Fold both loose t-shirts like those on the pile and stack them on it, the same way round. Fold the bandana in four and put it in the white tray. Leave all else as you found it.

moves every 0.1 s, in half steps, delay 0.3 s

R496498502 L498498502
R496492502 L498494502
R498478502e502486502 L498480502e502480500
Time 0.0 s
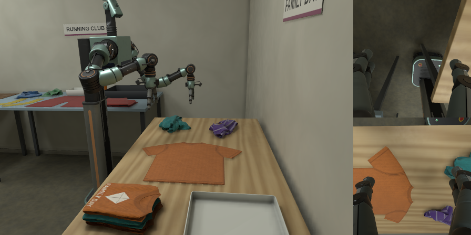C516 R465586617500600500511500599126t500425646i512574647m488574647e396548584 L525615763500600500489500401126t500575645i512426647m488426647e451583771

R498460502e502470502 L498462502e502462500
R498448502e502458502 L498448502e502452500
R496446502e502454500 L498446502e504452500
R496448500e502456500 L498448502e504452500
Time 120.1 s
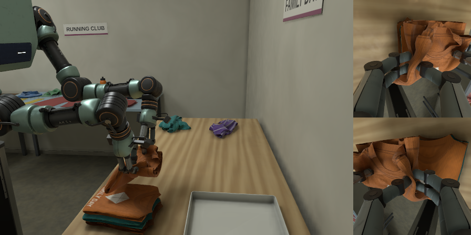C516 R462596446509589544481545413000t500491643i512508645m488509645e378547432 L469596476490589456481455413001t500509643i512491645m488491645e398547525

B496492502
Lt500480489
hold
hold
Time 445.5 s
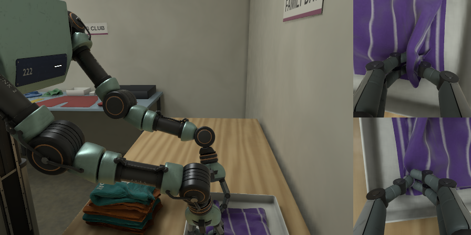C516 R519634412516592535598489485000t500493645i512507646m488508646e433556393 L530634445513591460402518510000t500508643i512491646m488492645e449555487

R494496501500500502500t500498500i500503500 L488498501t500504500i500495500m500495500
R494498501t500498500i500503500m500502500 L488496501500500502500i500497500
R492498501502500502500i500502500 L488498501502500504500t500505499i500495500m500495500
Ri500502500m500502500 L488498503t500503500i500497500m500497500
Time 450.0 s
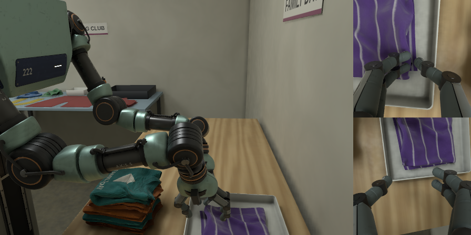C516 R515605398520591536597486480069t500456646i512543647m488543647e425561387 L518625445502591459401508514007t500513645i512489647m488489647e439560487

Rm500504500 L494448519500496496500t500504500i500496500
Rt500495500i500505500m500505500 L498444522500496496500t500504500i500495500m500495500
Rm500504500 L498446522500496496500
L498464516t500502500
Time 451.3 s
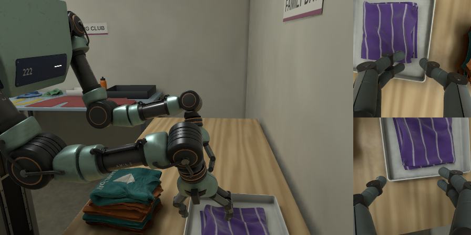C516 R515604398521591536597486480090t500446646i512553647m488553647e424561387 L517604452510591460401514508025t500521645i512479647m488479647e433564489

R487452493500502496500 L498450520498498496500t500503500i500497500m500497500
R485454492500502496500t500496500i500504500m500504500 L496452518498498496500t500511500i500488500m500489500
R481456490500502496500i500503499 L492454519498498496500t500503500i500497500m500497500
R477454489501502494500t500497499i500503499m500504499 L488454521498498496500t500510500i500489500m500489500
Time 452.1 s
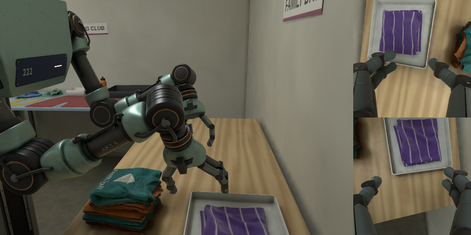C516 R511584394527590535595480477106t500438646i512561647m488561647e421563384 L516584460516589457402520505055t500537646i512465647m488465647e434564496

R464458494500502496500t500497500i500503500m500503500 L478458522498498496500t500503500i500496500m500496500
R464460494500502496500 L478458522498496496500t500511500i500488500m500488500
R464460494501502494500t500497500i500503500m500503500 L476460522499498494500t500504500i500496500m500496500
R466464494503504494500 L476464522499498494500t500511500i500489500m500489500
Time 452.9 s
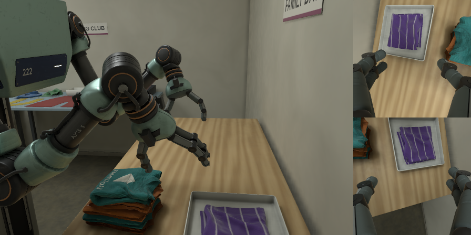C516 R497566391537586534592471473122t500430646i512569647m488569647e414565378 L508566470526586456404529501089t500554646i512447647m488447647e432566507

R480482498501502494500t500497500i500503500m500503500 L485482510497496494500t500503500
R484486498500502496500 L489488509498498496500i500496500
R490490499500502496500t500499500m500501500 L491490505498498496500i500498500m500498500
R496496500
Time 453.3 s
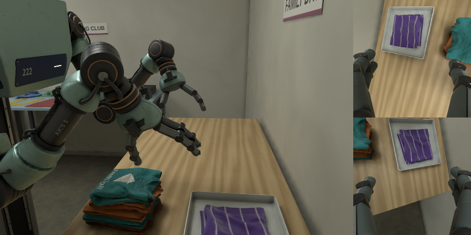C516 R492561390541585534590468472126t500427646i512572646m488572647e410566373 L504561473529585455405531499126t500574646i512431647m488431647e431565515

hold
hold
hold
hold
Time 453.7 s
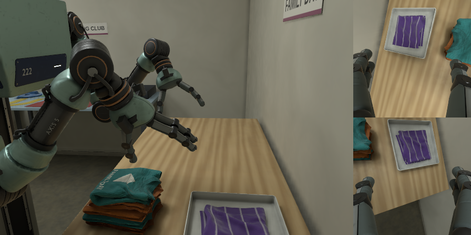C516 R490559389544583534589465470126t500425646i512574646m488574647e408566371 L502559474533583455406535496126t500576646i512426646m488426646e429565518

hold
hold
hold
hold
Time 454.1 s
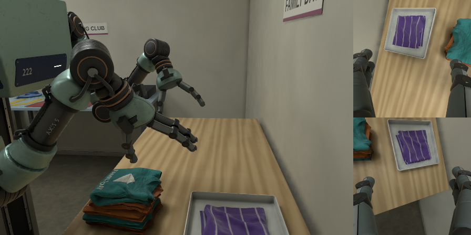C516 R490559389544583534589465470126t500425646i512574646m488574647e408566371 L502559474533583455406535496126t500576646i512426647m488426647e429565518

hold
hold
hold
hold
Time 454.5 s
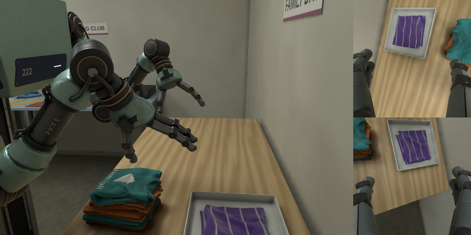C516 R490559389544583534589465470126t500425646i512574646m488574647e408566371 L502559474533583455406535496126t500576646i512426647m488426647e429565518

done
